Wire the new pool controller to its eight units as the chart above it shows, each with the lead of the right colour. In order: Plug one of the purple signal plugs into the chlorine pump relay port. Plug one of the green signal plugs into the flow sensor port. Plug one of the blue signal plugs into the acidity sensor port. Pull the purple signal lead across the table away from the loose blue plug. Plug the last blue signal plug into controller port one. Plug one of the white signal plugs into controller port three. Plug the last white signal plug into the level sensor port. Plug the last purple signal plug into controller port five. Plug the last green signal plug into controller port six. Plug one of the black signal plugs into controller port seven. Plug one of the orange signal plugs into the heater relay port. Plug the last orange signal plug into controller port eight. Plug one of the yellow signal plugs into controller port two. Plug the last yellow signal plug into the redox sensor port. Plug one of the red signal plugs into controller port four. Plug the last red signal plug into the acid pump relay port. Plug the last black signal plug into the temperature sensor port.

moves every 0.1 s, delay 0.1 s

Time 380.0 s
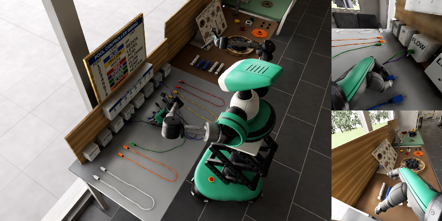C553 R573778605440571537553500585096t515488623i521606624m504606625r487607622l472604602e668770579 L476839486442575531546499589003t516467624i516443626m507456568r490460561l479460555e508768420

L500498500m500500497l500499498
L500490499
L501478499m500499498r499499499l500499499
L501463499
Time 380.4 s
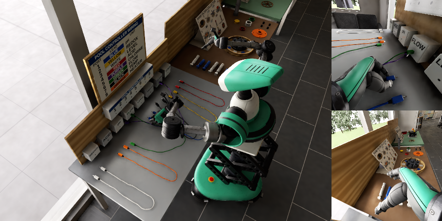C553 R573778605440571537553500585096t515488623i521606624m504606625r487607622l472604602e668770579 L476838486442575531546499589003t515468624i516443626m507456565r490459558l479459552e508767419

L501451499
L501445499t501491498i502509497r500499499e506474487
Re500500500 L502445499t501489497i502511496e507474488
L501444499t501487496i502512495m500500499r500499499l500499499e508476490
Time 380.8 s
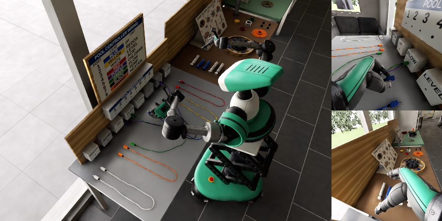C553 R573777605440571537553500585096t515488623i521606624m504606625r487607622l472604602e668770579 L477819486442575531546499589004t515468624i516443626m507455564r490458557l478459552e510759414

L501445498t502485496i502513495r500499499e512469492
L500445496t502484495i502515494e514468490
L498447491500500500500t502486496i502513495e516470486
L492459478500501499500t501491498i501508497m500500499e514482473
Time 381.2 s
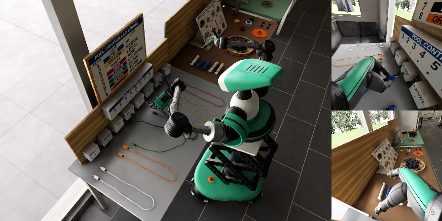C553 R573778605440571537553500585096t515488623i521606624m504606625r487607622l472604602e668770579 L477795484442575531546499589003t515467624i516444626m507455563r490457556l478458551e514746410

L485474465500502499500t501492498m499500500e512495459
L481495456500502499500m500500501e507514452
L479511454500502500500r500500501l501501501e505527451
L478524457500502500500e506531455
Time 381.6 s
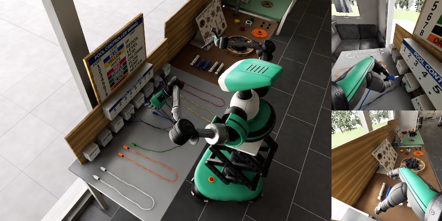C553 R573778605440571537553500585096t515488623i521606624m504606625r487607622l472604602e668771579 L472783471444576532548498588004t515468625i516443626m506455563r490457556l478458551e519744394

L478531462500502501500t501490497i501510497e508530462
L479538469500502501500t501488496i502511496m500500499r500500499l500500499
L480544476t501490497i501510497e503532480
L480548484501501500500t501489497i502512496e500526490
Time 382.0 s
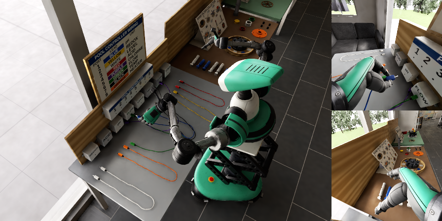C553 R573778605440571537553500585096t515488623i521606624m504606625r487607622l472604602e668771579 L462796454444576534551499586003t515467624i516443626m507455564r490457557l479459552e522757378

L481551490t501487496i502513495e497520497
L481549495t502485496i503515495
L478545499t502484495i503516494
L473531508t502483495e487509519
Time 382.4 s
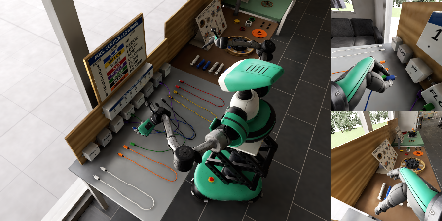C553 R573777605440571537553500585096t515488623i521606624m504606625r487607622l472604602e668770579 L453817449445576535552499585003t515467624i516444626m507455563r490457556l478459551e521766376

L470516514i502517493
L474506515
L481500513
L488499509
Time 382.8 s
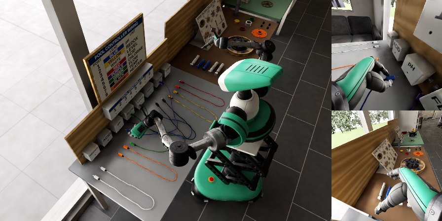C553 R573778605440571537553500585096t515488623i521606624m504606625r487607622l472604602e668770579 L443826453445576535552499585003t516467625i516444626m507455563r490457556l478459551e516768384

L494499505t501485495i502513495
L497499502t501490497i501509497r500499499
L498499501t501492498i501507498
L499499501m500500501r500500501l500500501
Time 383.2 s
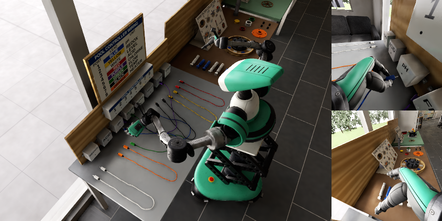C553 R573778605440571537553500585096t515488623i521606624m504606625r487607622l472604602e668770579 L438826456445575535552499585003t516467625i516443626m507455563r490457556l478459551e514768388

hold
hold
hold
hold
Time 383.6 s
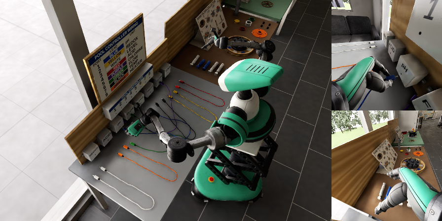C553 R573778605440571537553500585096t515488623i521606624m504606625r487607622l472604602e668770579 L438826456445575535552499585004t516467625i516443626m507455564r490457557l478459552e514768388

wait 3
L498499500499500499500
L496498500498501499500
L495497501498501499500
L496497501498501498500
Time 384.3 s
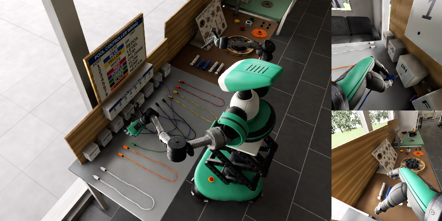C553 R573778605440571537553500585096t515488623i521606624m504606625r487607622l472604602e668770579 L438826456445576535552499585004t516467625i516443626m507455564r490457557l478459552e514768388

L497497500498501498500
L497498500
L497499501
L497499502
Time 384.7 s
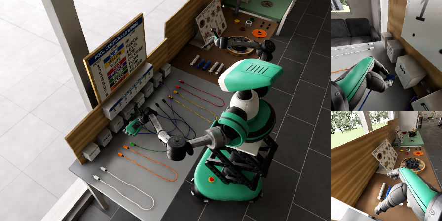C553 R573778605440571537553500585096t515488623i521606624m504606625r487607622l472604602e668770579 L436825457448578533554500584004t516467625i516443626m507455564r490457557l478459552e514767390

L496499502
L496500502
L496500503499499500500
L497500503
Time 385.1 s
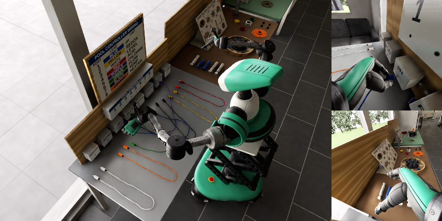C553 R573778605440571537553500585096t515488623i521606624m504606625r487607622l472604602e668770579 L434825457448578533554500584004t516467625i516443626m507455564r490457557l478459552e513767391

L497500502500499500500t501491498i502510497l501500500
L498500501t501489497i502511496
Lt501488496i502513495m500500499r500500499
Lt502486496i502514495l500500499
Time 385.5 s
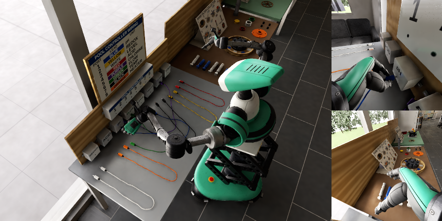C553 R573777605440571537553500585096t515488623i521606624m504606625r487607622l472604602e668770579 L434825458447579532552501585003t515467625i516443626m507455564r490457557l478459552e513767393

Lt503485495i503515494
Lt503483494i503517493
hold
Lt503480493i503520492
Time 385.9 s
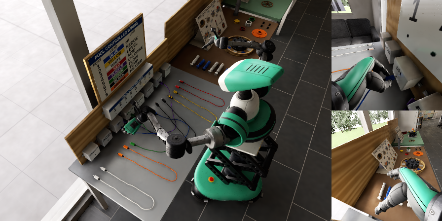C553 R573777605440571537553500585096t515488623i521606624m504606625r487607622l472604602e668770579 L433825458447579532552501585003t515467624i516443626m507455563r490457556l478459551e512767393

L497500503500498500500t505469486i507531484m500500501l500500501
L495500505500497501500t506463481i508536479
L494500507500497501500t506463481i508537478m499500500
L495501507499497500500m500500499l501500499
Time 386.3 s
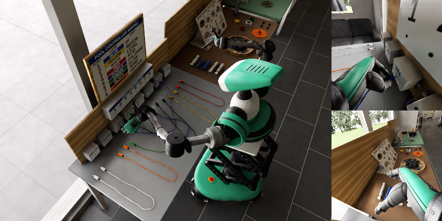C553 R574777605440571537553500585096t515488623i521606624m504606625r487607622l472604602e668770579 L433825458447579531551501586002t514466624i516443626m507455563r490457556l478459551e512767395

L496500508500497500500t507464482
L495501508500498501500
L495502507500499501500
L495502506
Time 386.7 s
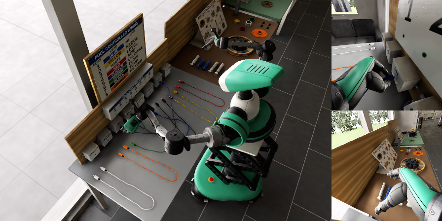C553 R574777605440570537553500585096t515488623i521606624m504606625r487607622l472604602e668770579 L432825460445579527546501589001t513465623i516443626m507455563r490457556l478459551e511767398

L496501504
Lt509464481
L496500504
hold
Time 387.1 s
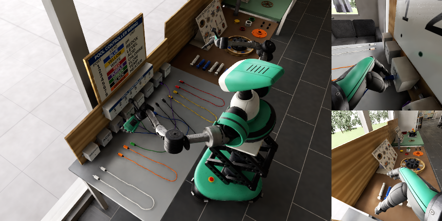C553 R574777605440571537553500585096t515488623i521606624m504606625r487607622l472604602e668770579 L431825460444579527545502589001t513465623i516443626m507455563r490457556l479459551e510767399

L497500504
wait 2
L498500503
L499500501501503500500
L499500500501505500500
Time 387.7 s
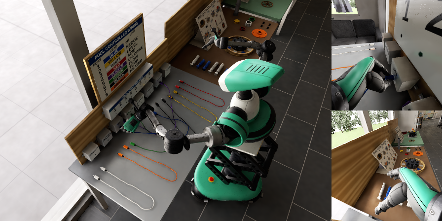C553 R574777605440571537553500585096t515488623i521606624m504606625r487607622l472604602e668770579 L431825460445579527546502589001t514464623i516443626m507455563r490457556l479459551e510767399

L499499499501506500500
L500498499
L501499499501502500500
hold
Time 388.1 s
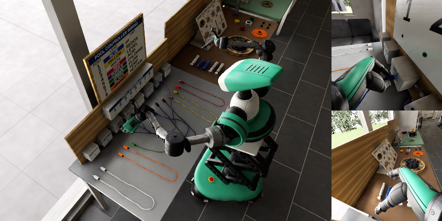C553 R573777605440571537553500585096t515488623i521606624m504606625r487607622l472604602e668770579 L432825460447579531551501586001t515465624i516443626m507455563r490457556l479459551e511767395

Lt507467484i507535481r499499499l500499500
Lt506474489i506528486m500499499
Lt506476490i505526488
Lt504484494i503518493m500500499
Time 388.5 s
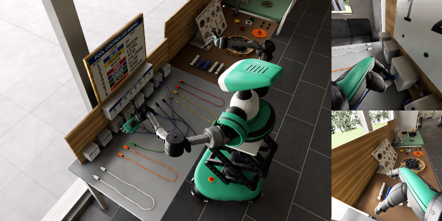C553 R573777605440571537553500585096t515488623i521606624m504606625r487607622l472604602e668770579 L432825460447579532552500586002t516465624i516443626m507455562r490457556l478458551e512767395

L500499500t501494498i501506498m500501500
Lt499500500i500499500m500501501
L500499500t500501500
L500499500t500501500i500499500
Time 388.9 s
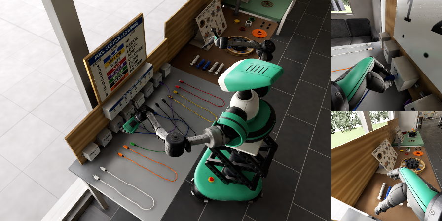C553 R573777605440571537553500585096t515488623i521606624m504606625r487607622l472604602e668770579 L432825459447578532552500586004t515467624i516441626m507455563r490457556l478458551e512767395

Lt501501500i500498500
Lt500504499i499494499m500500502r500501501l500501501
Lt500507500i499492499m500501505r501502503l500501503
Lt499505500i499494499m500501504r500502507l501502505
Lt500502501m499501507r500501504l501503505
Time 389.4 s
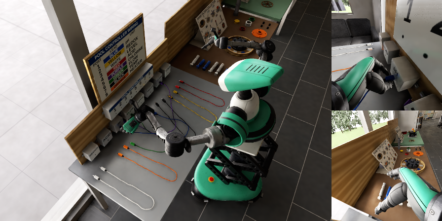C553 R573778605440571537553500585096t515488623i521606624m504606625r487607622l472604602e668770579 L432825460447578532552500586011t515471624i515436625m507456565r490458557l478459552e512767395

Lr500501503l501501505
L500499500t500499500m499500505r500500502l500500503
L503495498i500501500m500500502l500500502
L507490496m500500502r500500502l500500502
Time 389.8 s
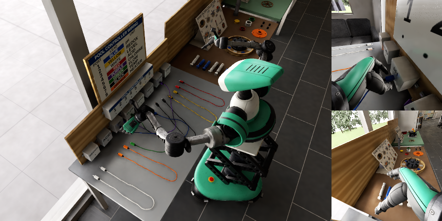C553 R573778605440571537553500585096t515488623i521606624m504606625r487607622l472604602e668770579 L432825460447578532552500586014t515474625i515433625m506457572r490459562l478461558e512767395

L515484491r500500502
L524480486m500499502r500500502
L534482482500499500500r500500502e513496472
L543488481500496500500e513497474
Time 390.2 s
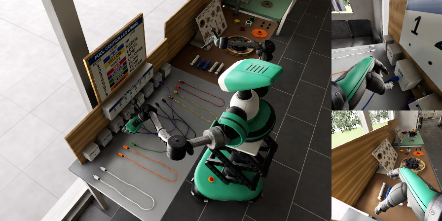C553 R573778605440571537553500585096t515488623i521606624m504606625r487607622l472604602e668770579 L438819456447578532551501586013t515473624i515433625m506457573r490459564l478461559e515766388

L547493488499491499500r500501501
L548497497499486499500
L547498506499483500500
L546499510499481500500
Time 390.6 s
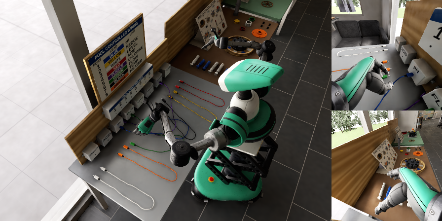C553 R573777605440571537553500585096t515488623i521606624m504606625r487607622l472604602e668771579 L456815451443578525541500591013t515473624i515433625m506456574r490460566l478461560e518765382

L546500513499481499500e486489535
L546500515500481499500e488485541
Re501500500 L545500517500481500500e492476546
L544499517499481500500e498468551
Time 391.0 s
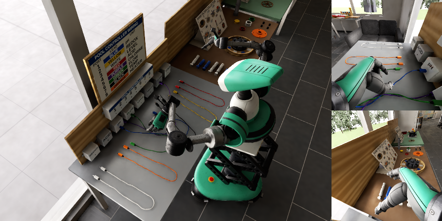C553 R573778605440571537553500585096t515488623i521606624m504606625r487607622l472604602e668771579 L476815456439579510515499599013t515473624i515433625m506456574r490460566l478461560e513761395

L544500517499481499500e502470550
L544499517499481499500e504478547
L545499517500481500500e508480547
L545500517500481500500e513477545
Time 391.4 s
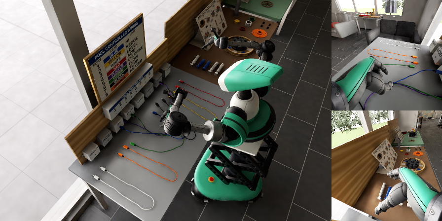C553 R573777605440571537553500585096t515488623i521606624m504606625r487607622l472604602e668770579 L495816463439579494489499599013t515473624i515433625m506456574r490460566l478461560e513749416

L541505516500482499500e517479545
L535511515500485499500e514488538
L523519510500490499500e506501527
L510524504500495499500
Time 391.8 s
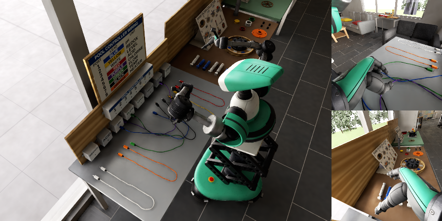C553 R573778605440571537553500585096t515488623i521606624m504606625r487607622l472604602e668771579 L512818469442579479465499594013t515473624i515433625m506456574r490460566l478461560e519741434

L502522500
L501516500
L501508500501500500500
hold
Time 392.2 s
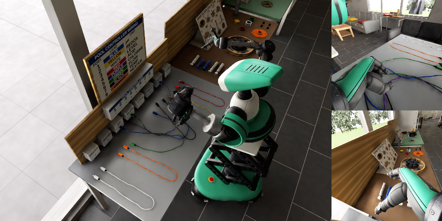C553 R573778605440571537553500585096t515488623i521606624m504606625r487607622l472604602e668770579 L515827470444579477461500592013t515473624i515433625m506456574r490460566l478461560e518745439

L500500500
hold
hold
L498504497
L494509493
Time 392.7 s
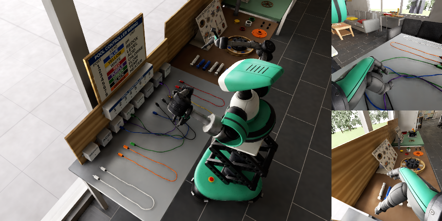C553 R573778605440571537553500585096t515488623i521606624m504606625r487607622l472604602e668770579 L515828470444579477461499592013t515473624i515433625m506456574r490460566l478461560e518746439

L491514490
L490518488
L492518490
L495516494
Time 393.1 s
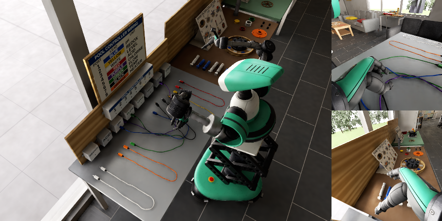C553 R573778605440571537553500585096t515488623i521606624m504606625r487607622l472604602e668770579 L511833467444579477461499592013t515473624i515433625m506456574r490460566l478461560e516748437

L497512498
L499509499
L500505500
hold
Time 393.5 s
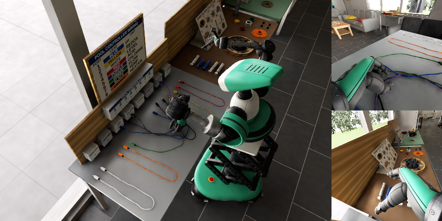C553 R573778605440571537553500585096t515488623i521606624m504606625r487607622l472604602e668770579 L510839465444579477461499592013t515473624i515433625m506456574r490460566l478461560e515751438

hold
L500501500
L500502500
hold
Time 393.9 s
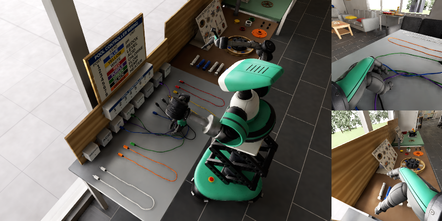C553 R573778605440571537553500585096t515488623i521606624m504606625r487607622l472604602e668770579 L510840465444579477461499592013t515473624i515433625m506456574r490460566l478461560e515752438

hold
L500502500
L500503500
hold
hold
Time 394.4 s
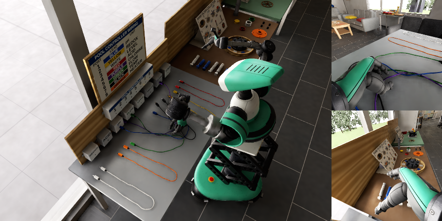C553 R574777605440571537553500585096t515488623i521606624m504606625r487607622l472604602e668770579 L510840465443579477461499592013t516472624i515433625m506456574r490460566l478461560e515752438

L499501499t499495499i501505499m500500499r500500499l501500499
L499500499t499490498i501510498m500500497r500500497l501500497
Lt500488497i502512497
Lt500490497i501509497m500500497r500500497
L501499500t500494498i501506498m500500497r500500497l501500498
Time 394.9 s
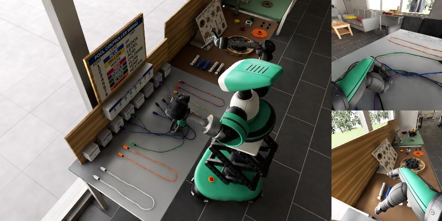C553 R573778605440571537553500585096t515488623i521606624m504606625r487607622l472604602e668770579 L510841465444579477461499592000t516464622i516442623m506456572r490460564l479460557e515752438

Lt500498500i500501500m500500497l501500498
Lt499503502i499497502m500500497r500500497l500500498
Lm500500497r500500497l500500498
Lt500502501i500499501m500500497r500499498l500499498
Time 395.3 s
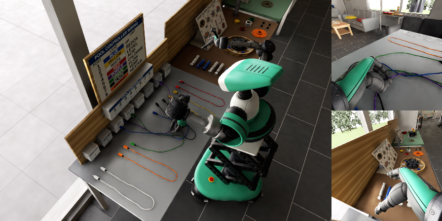C553 R573778605440571537553500585096t515488623i521606624m504606625r487607622l472604602e668770579 L510840465444579477461499592000t515463623i516443624m506456568r490460560l479460554e515752438

Lt500498500i500502500
Lt500496499i500504499m500500498r500498499l500499499
Lt500495499i500505499m500499498l500499499
Lt499503502i499497502m500500509r500500508l500502507
Lt500501502i500499502
Lt500499501i500501501
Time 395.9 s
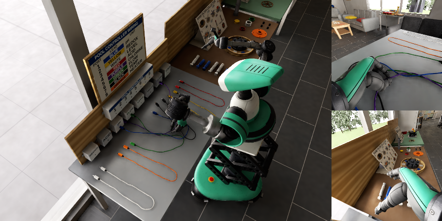C553 R573778605440571537553500585096t515488623i521606624m504606625r487607622l472604602e668770579 L510840465444579477461499592000t515462623i516445624m507456566r490459560l479460554e515752438

Lt500497500i501505500
Lt499496500i500505500
Lt499496500i500505499
L505498500500502500500t499495500i501507498
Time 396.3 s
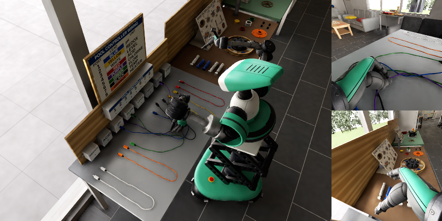C553 R573778605440571537553500585096t515488623i521606624m504606625r487607622l472604602e668770579 L510840465444579477461499592000t516461625i516446626m507456574r490459566l479461560e515752438

L512495500500504500500t499493499i501507498
L517492501500505500500
L520491502500506500500t500496498i500503499
L521492504500506500500t500491497i501508498m500500499r500500499l500499499
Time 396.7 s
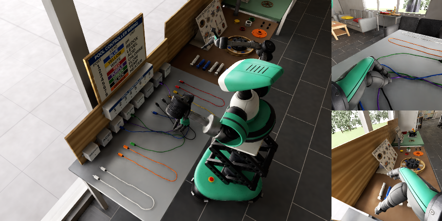C553 R573778605440571537553500585096t515488623i521606624m504606625r487607622l472604602e668770579 L515838466442579481466499594000t515460626i516447626m507456574r490459566l479461560e515751439

L521494506500505500500t501486495i502513495m500500497r500500497l501500497
L520496508499504500500t501483494i503515494
L519498509500504500500m500500497r500500497l501499497
L520499510500503500500m500500497r500500497l501500497
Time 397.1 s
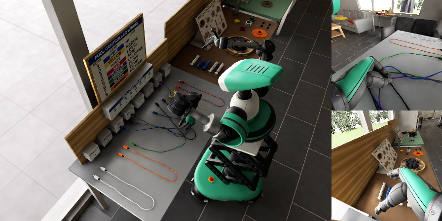C553 R573778605440571537553500585096t515488623i521606624m504606625r487607622l472604602e668770579 L524836469441579485474499596000t516460625i517448626m507456572r491459564l479461557e518749443

L520499510500503500500m500500497
L519498510500503500500m500500497r499500497l500500498
L519498510500503500500m500500497r499500497l500500498
L516499508500503500500m500500497l500500498
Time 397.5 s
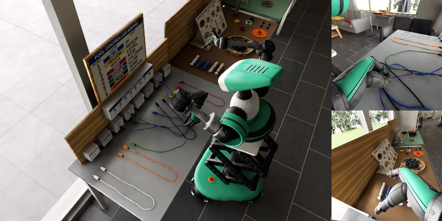C553 R573778605440571537553500585096t515488623i521606624m504606625r487607622l472604602e668770579 L532835473440579488478499598000t517460625i519448626m507456568r490460560l479461554e520750449

L512500506500503500500m500500497r500499497l500499498
L507499503m500500497
L503499501l500499499
Lm500499498r500499499l500499499
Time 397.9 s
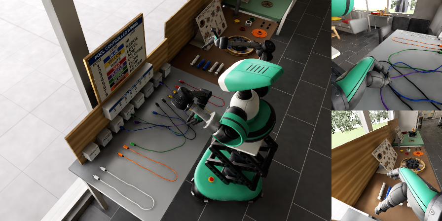C553 R573778605440571537553500585096t515488623i521606624m504606625r487607622l472604602e668770579 L537835476440579489481499598000t517460625i519448626m507456564r490459557l479460552e522750454

Lr500499499
L500500500l500499499
L503500502500502500500r500499499
L508499505500505500500
L513498507500508500500
L516498509500509500500
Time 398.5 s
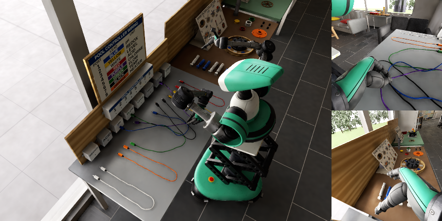C553 R573778605440571537553500585096t515488623i521606624m504606625r487607622l472604602e668770579 L538835476440579491483499599000t517460625i519448626m507455563r490458556l478458551e523751455

L517498510500510500500
L516499511500511500500
L516499512500511499500e504512511
L516499512500510499500e499519509
